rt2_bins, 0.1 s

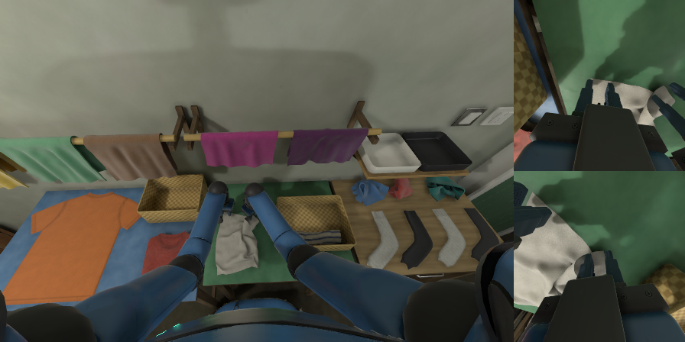R 532 -3 810, 6 6 -100, 68 -74 0, 24. L 553 122 808, 8 -2 -100, -25 -97 0, 25. Base. Head -3 52. Camera 106 -4 1684, 62 -3 -78, -5 -100 0

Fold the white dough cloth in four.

0 128 129 125 128 128 128 189 128 128 126 128 128 128 186 128 128 128 128 128
